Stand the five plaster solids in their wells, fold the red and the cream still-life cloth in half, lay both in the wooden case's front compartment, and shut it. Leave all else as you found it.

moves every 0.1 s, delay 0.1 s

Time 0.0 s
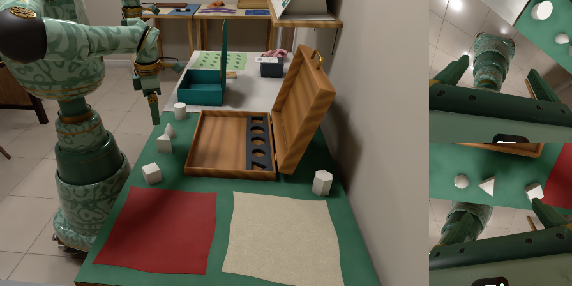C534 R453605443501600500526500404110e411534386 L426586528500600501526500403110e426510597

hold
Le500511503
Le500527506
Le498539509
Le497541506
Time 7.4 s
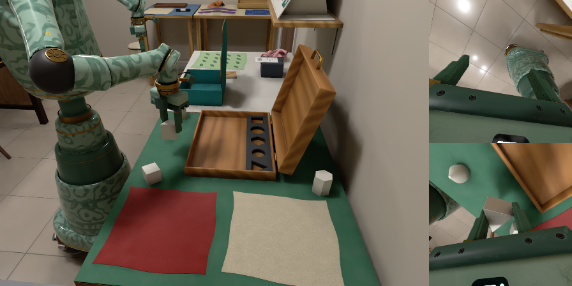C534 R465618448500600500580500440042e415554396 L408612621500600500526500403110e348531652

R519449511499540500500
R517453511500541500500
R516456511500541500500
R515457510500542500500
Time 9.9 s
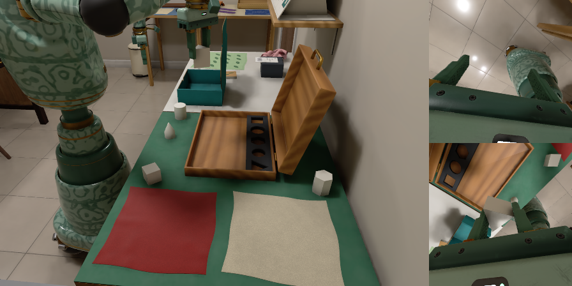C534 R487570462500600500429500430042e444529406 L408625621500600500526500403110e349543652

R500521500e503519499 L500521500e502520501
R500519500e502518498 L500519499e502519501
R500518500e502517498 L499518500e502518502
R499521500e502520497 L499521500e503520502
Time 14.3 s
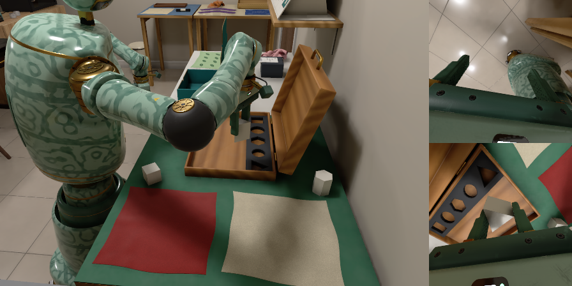C534 R516610425500600500440500420042e486568361 L413665572500600500539500408110e355577598

R529534491
R520532493
R510526497
R503514499
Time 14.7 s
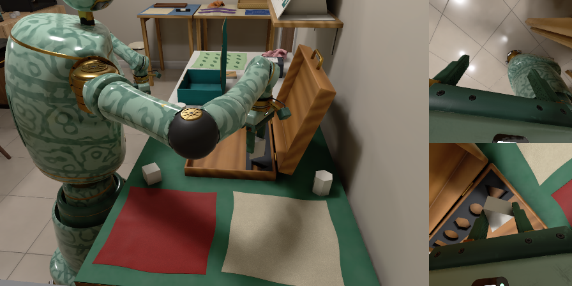C534 R526624422499600500440499420042e487573363 L413665572500600500539500408110e355577598

hold
R500500499
hold
R500500500
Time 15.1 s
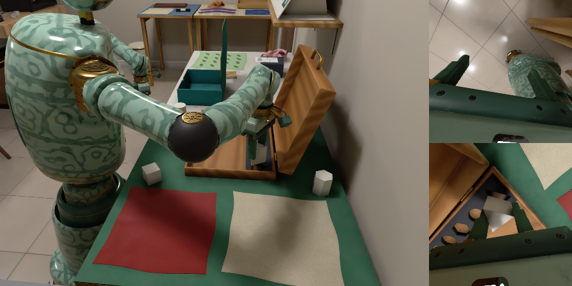C534 R527628422500600500440500420042e487575363 L413665572500600500539500408110e355577598

R501504499
R502509498501500501500
R502512499
R501512499
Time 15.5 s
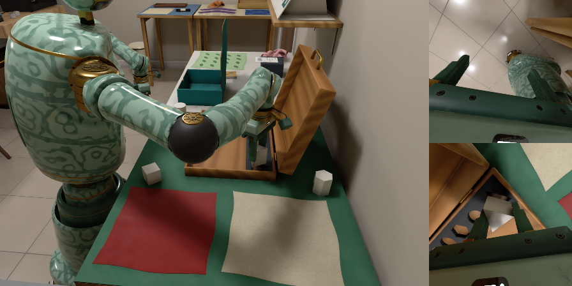C534 R528630421500600500440500420042e487575363 L413665572500600500539500408110e355577598

R499511500
R499510500
R499506500
R500502500
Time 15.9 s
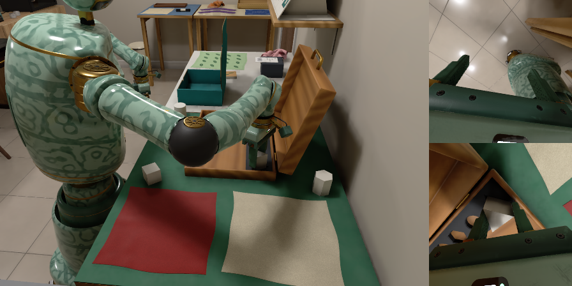C534 R528635421499600500440500420042e487577363 L413665572500600500539500408110e355577598

hold
hold
R499500500500500500510
R499500500500500500508
hold
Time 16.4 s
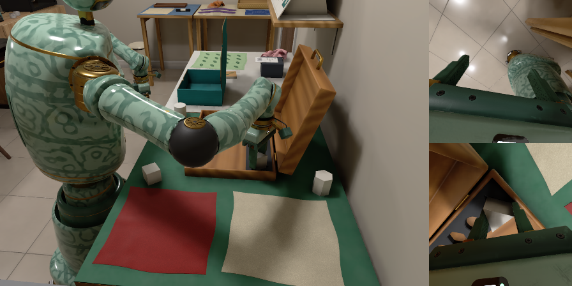C534 R528635421499600501440500420052e487577363 L413665572500600500539500408110e355577598

hold
R500497500
R500487500
R501476498500499499500
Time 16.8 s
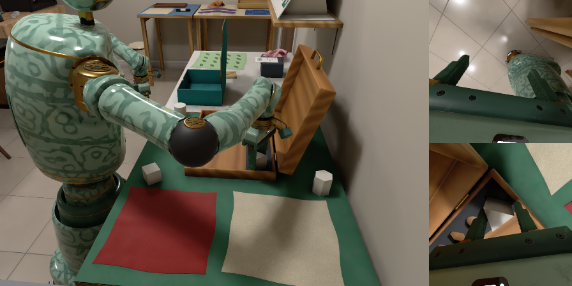C534 R528635421499600501440500420050e487577363 L413665572500600500539500408110e355577598

R504468491499496499500
R508465482498492498500
R515465468497482496500
R522467457497471494500
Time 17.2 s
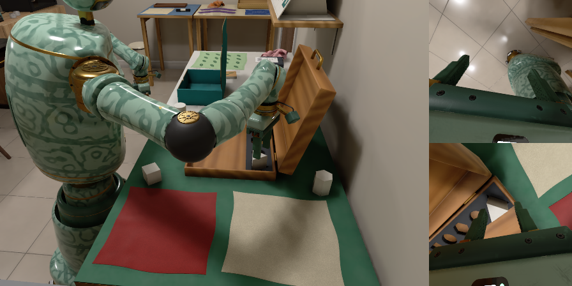C534 R531621416502600499447500415050e486573361 L413665572500600500539500408110e355577598

R525471453497465492500
R526476455497462490500
R526482460498461489500
R526488466500460490500
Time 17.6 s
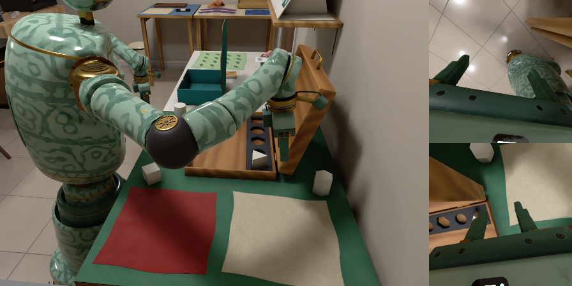C534 R542610397516599500497501400050e479571354 L413665572500600500539500408110e355577598

R526494472502460490500
R527499478504460490504
R528505488506460490500
R529511499507461491511
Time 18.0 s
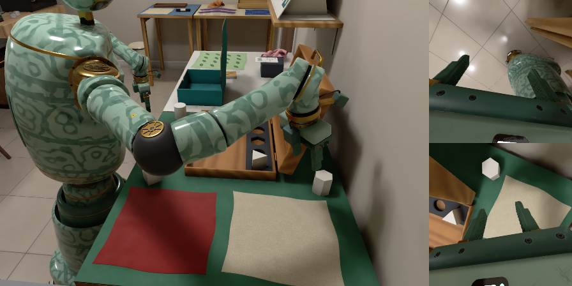C534 R553608386526595517553501415054e474572350 L413665572500600500539500408110e355577598

R530519516508461492500e522508518
R531525530509462493509e532511529
R529528536508469495500
R523530534506478497500
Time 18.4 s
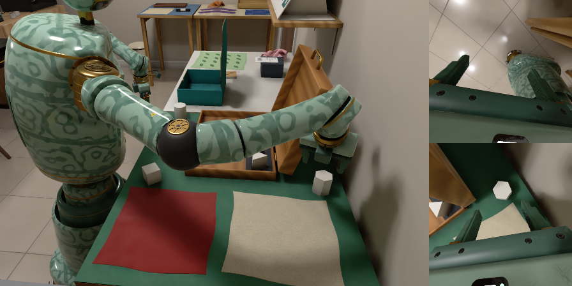C534 R566616393519589541590501456074e483575358 L413665572500600500539500408110e355577598

R514527523504487498500
R507522512
R502513505500499499500
hold
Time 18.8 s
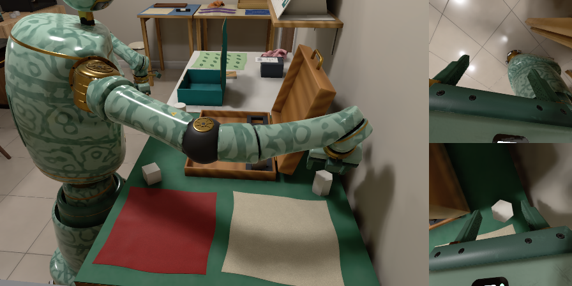C534 R571626401514587548596500472074e492581370 L413665572500600500539500408110e355577598

R500500501
hold
R500501500
R501509502500501500500
R502518503
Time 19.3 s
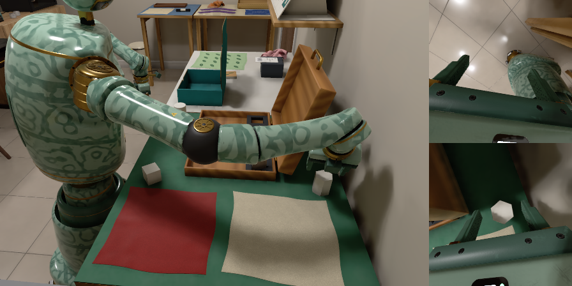C534 R572627402514587548596500472074e492581370 L413665572500600500539500408110e355577598

R502523502500501500500
R501521501
R499512500
R499503500500500500500
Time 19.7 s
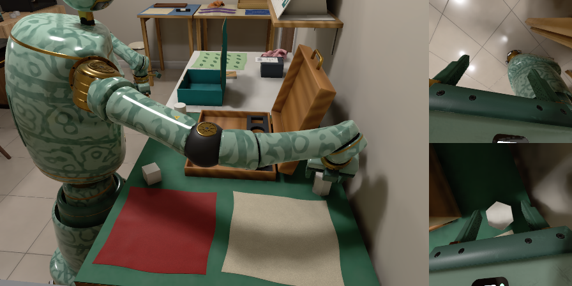C534 R573635403515587548596500471074e493585372 L413665572500600500539500408110e355577598

hold
hold
R500500500500500500464
hold
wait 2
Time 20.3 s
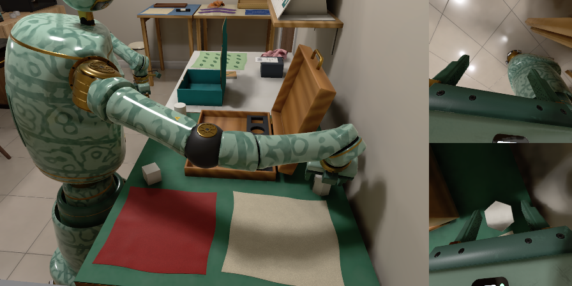C534 R572636403515587548596500471074e493585372 L413665572500600500539500408110e355577598

hold
hold
hold
hold
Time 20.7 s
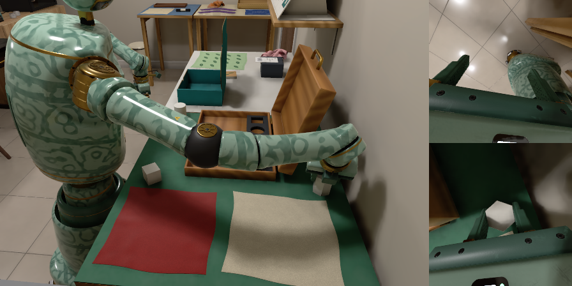C534 R572636403515587548596500471043e493585372 L413665572500600500539500408110e355577598

R499497500
R499487500500500500494
R499474499
R496464496500501500500
R489461493500503500500
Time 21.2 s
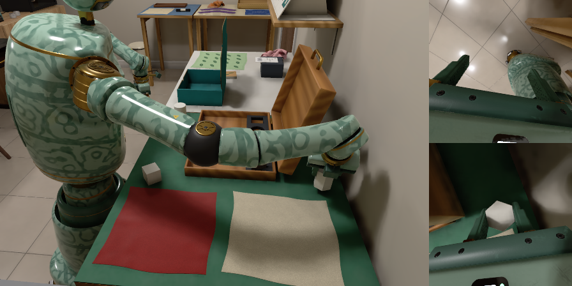C534 R572629402515587548595500470043e492583371 L413665572500600500539500408110e355577598

R474462492500507500500
R457467492501510500500
R444475496501511500500
R438483502501511501500
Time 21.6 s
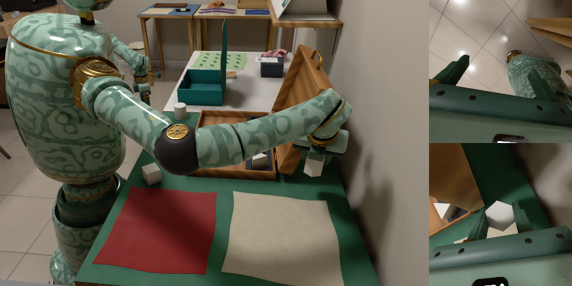C534 R559615399521587545591499459043e482577357 L413665572500600500539500408110e355577598

R436488507501512501500
R437490511501515501500
R444494522501519501500e463485484
R455498536501522501500e485494495
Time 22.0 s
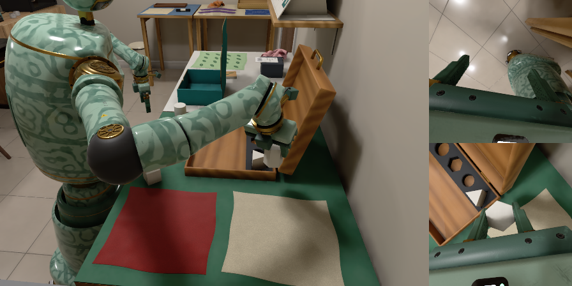C534 R533610403530587540581499441043e459568342 L413665572500600500539500408110e355577598

R477505550500522501500
R497510559500520500500
R511512562501518500500
R517512562501516499500e563527545
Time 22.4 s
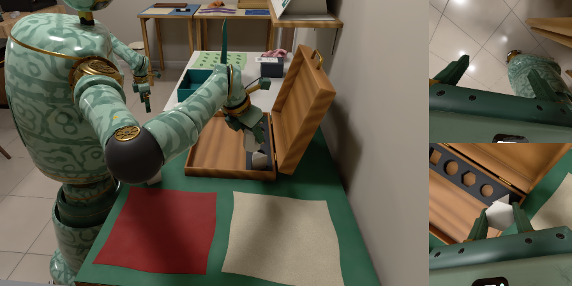C534 R526613424540587529559499419043e465571344 L413665572499600500539500408110e355577598

R518513561501513499500e558523553
R518513559500511499500
R515515551500508499500
R512516540500506499500
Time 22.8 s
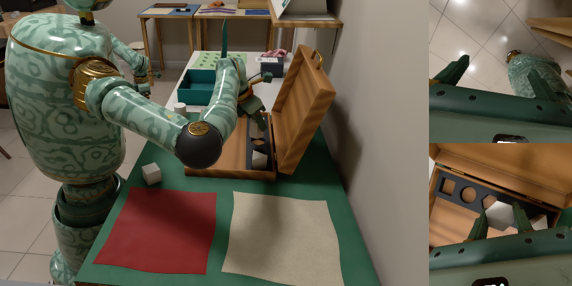C534 R533619449545587521543500410043e489581366 L413665572499600500539500408110e355577598

R507518524501503500500
R503519511
R500513502
hold
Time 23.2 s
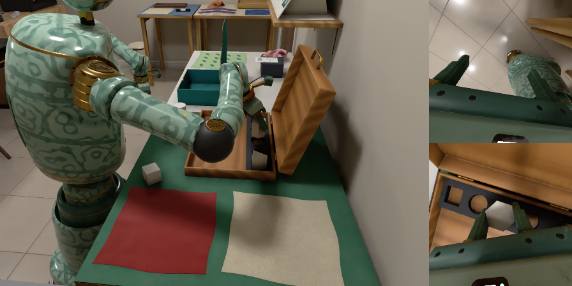C534 R536627459546587520540500408043e496587378 L413665572500600500539500408110e355577598

hold
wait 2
R500499500
R501502500
R501507500
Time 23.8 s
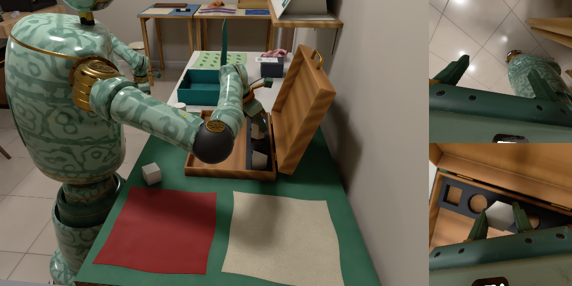C534 R536627458546587520540500408043e496587378 L413665572500600500539500408110e355577598

R501511500
R501512500
R500512500
R499512500
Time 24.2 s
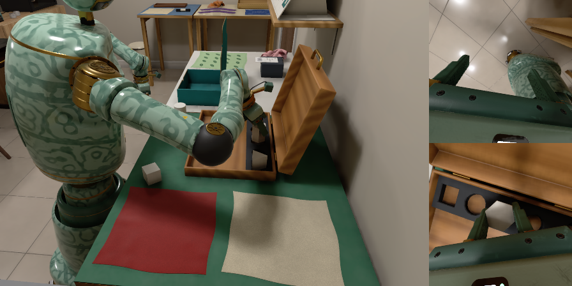C534 R537631459545587520540500408043e495589378 L413665572500600500539500408110e355577598

R499509500
R499504500
hold
hold
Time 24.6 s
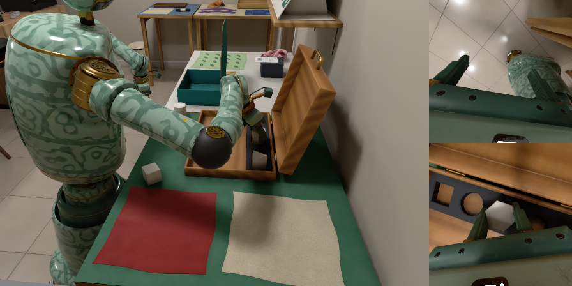C534 R537635459546587520540500408043e495591378 L413665572500600500539500408110e355577598

hold
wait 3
R500499499500501500510
R500499499500501500508
hold
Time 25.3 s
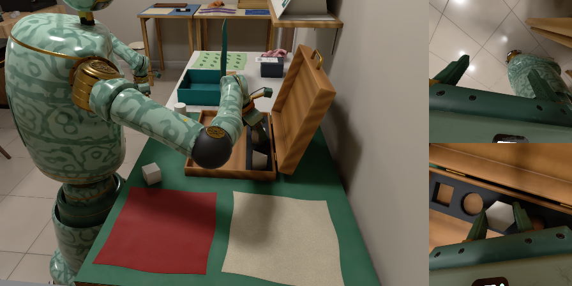C534 R537635459546587520539500408045e495591378 L413665572500600500539500408110e355577598

hold
R499493500
R499480500
R495469500
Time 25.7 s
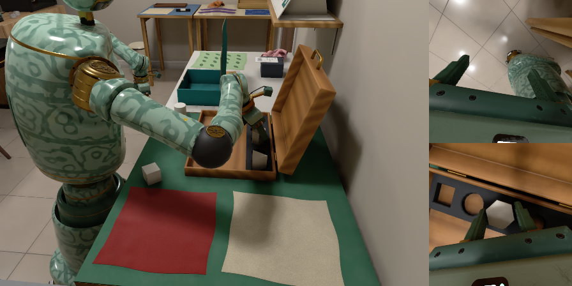C534 R537633459546587520539500408051e495591378 L413665572500600500539500408110e355577598

R486464501499500501500
R471466505498500504503
R455471513496500508500
R446481524495500511504
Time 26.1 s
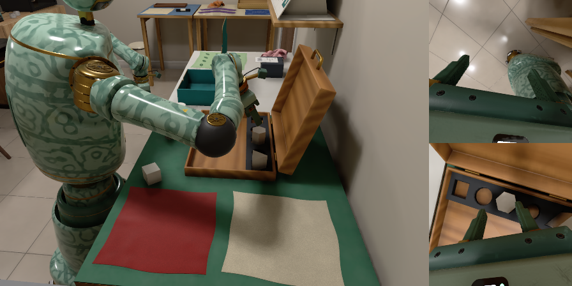C534 R528619460542589518539500408054e497584379 L413665572500600500539500408110e355577598

R444492534495500512500
R445501540495500512505
R446505543494500512500
R447507545494500512506
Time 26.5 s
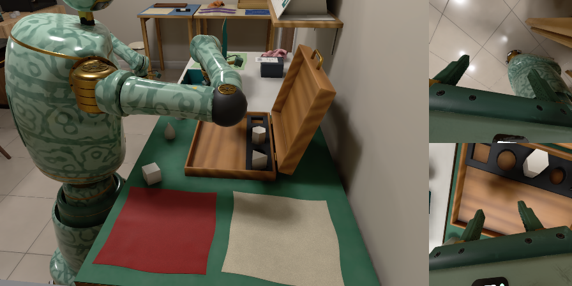C534 R505616474527595512539500408063e504575396 L413665572499600500539500408110e355577598

R447507546495500513500
R447507546496500513505
R447507545496500512500e492499562
R450508543496499510505e488504559
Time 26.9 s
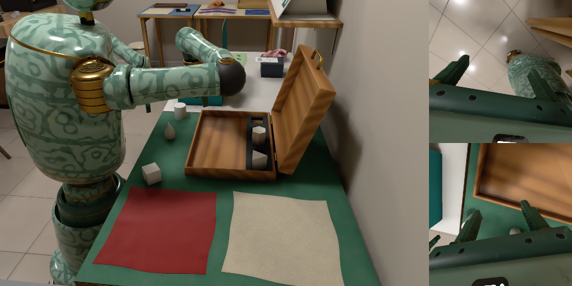C534 R486619491512599505539500408074e505569422 L413665572499600500539500408110e355577598

R454509540497500508500e485507552
R465512531499500505500
R478516519
R489515509
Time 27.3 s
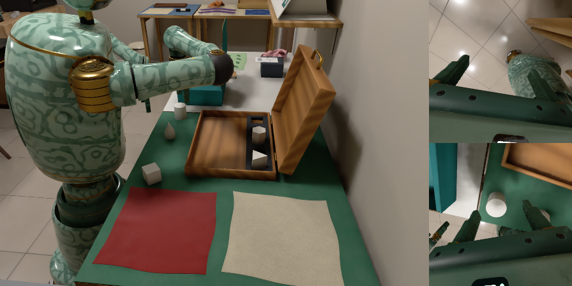C534 R466624508501600499540499408079e499571444 L413665572500600500539500408110e355577598

R496508503501500501500
hold
hold
hold
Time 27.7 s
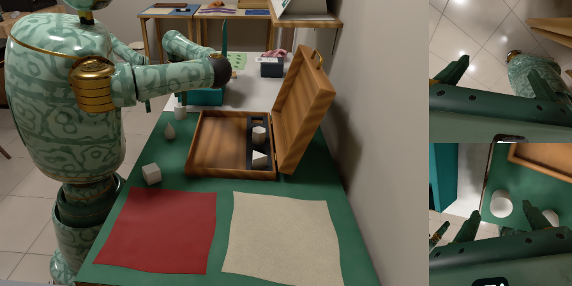C534 R465627510500600500539500408079e498574447 L413665572500600500539500408110e355577598

R498510499
R496520498
R497524498
R498522499
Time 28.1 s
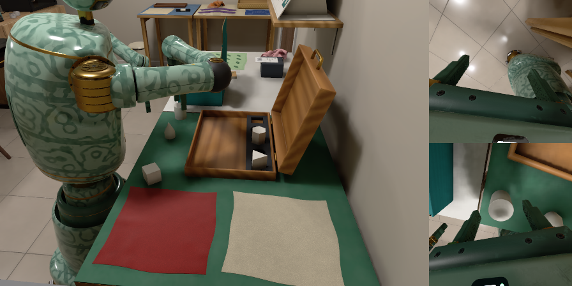C534 R464631509500600500539500408079e498577447 L413665572500600500539500408110e355577598

R499514499
Re500507500
hold
R500499500
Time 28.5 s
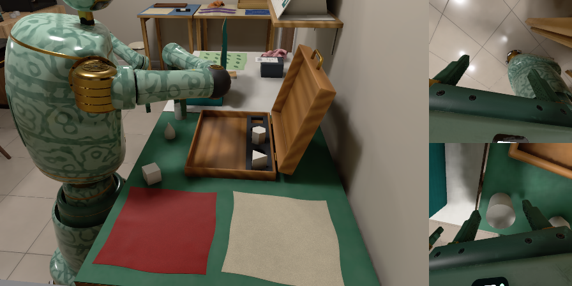C534 R464637509500600500539500408079e498582446 L413665572500600500539500408110e355577598

hold
hold
R500500500500500500463
hold
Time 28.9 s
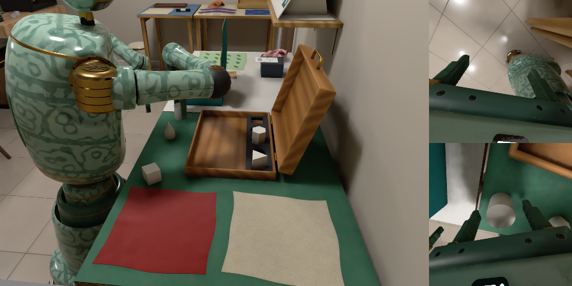C534 R464637509500600500539500408077e498582446 L413665572500600500539500408110e355577598

hold
hold
R499492500
R500479500500500500494
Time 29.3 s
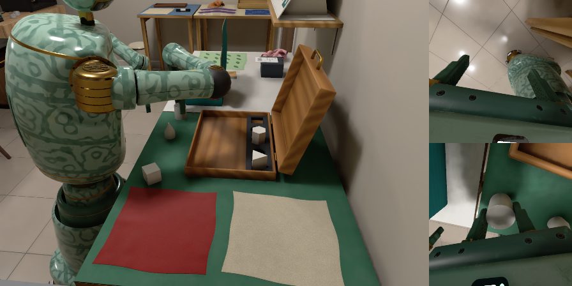C534 R464637509500600500539500408046e498583446 L413665572500600500539500408110e355577598

R507469496500501500500
R521468489500503500500
R537472482500506500500e511483471
R552478476499509500500e512489462
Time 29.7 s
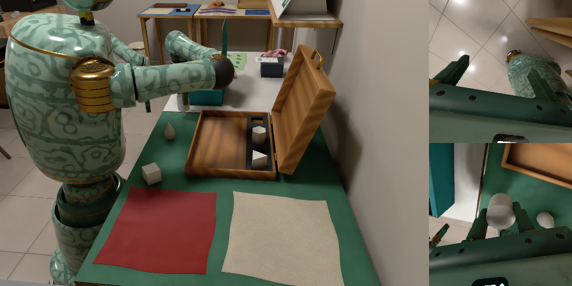C534 R470625506500600501537501407046e500574443 L413665572500600500539500408110e355577598

R561483471499512500500e512491456
R564486470499515500500e509493458
R564490470500516500500
R565494469500517499500
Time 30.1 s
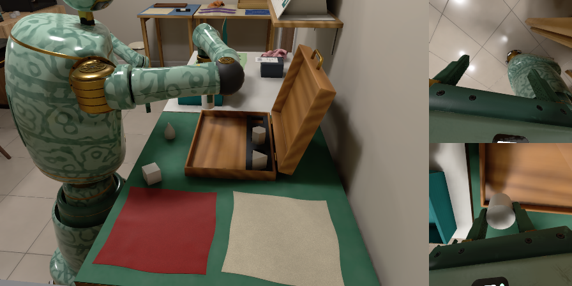C534 R492619496499600500522500402046e505570426 L413665572500600500539500408110e355577598

R565500469499517499500
R565504469499515499500
R560509471500513499500
R553512475500510499500
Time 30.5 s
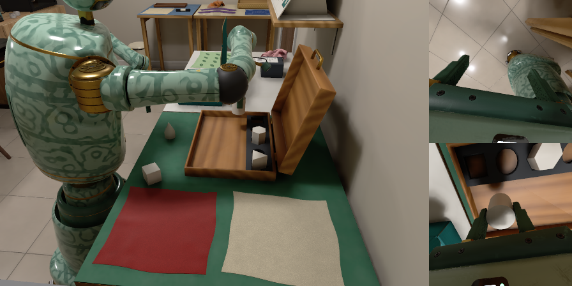C534 R523619482499600500496500400046e506570414 L413665572500600500539500408110e355577598

R539516481500506499500e500516497
R522519490
R508517495
R502509499
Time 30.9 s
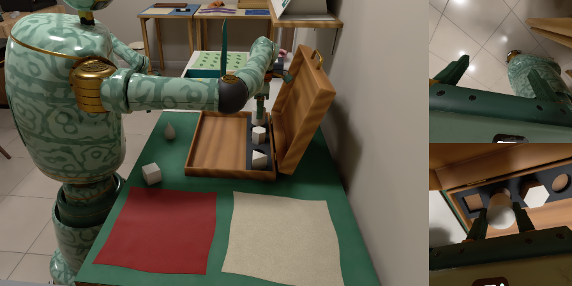C534 R537626476500600500489500401046e506576411 L413665572500600500539500408110e355577598

hold
hold
hold
R498505500
R498510501
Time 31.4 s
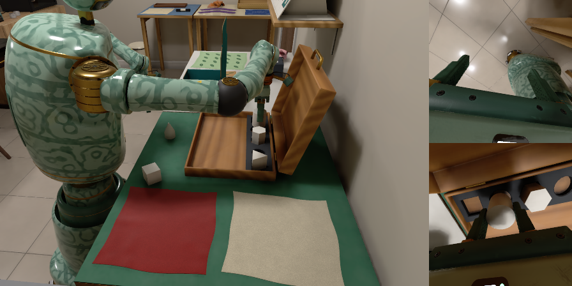C534 R537627475500600500489500401046e506577411 L413665572500600500539500408110e355577598

R499513501
R499513500
R499513499
R499511500
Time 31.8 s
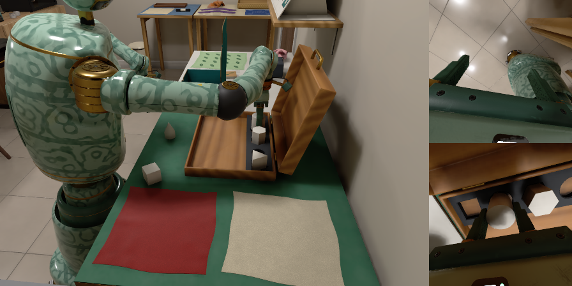C534 R537633476500600500489500401046e505581412 L413665572500600500539500408110e355577598

R499506500
hold
hold
R500501500500500501510 L505489496500503500500
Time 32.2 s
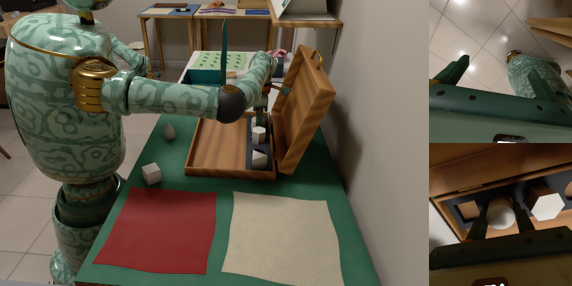C534 R537636476500600500489500401046e505582411 L413665572500600500539500408110e355577598

R500498500500500500508 L512476492500507500500
R500487500 L519463488500514500500
R500472499 L524454484500520500500
R500460499 L527447482500526500500
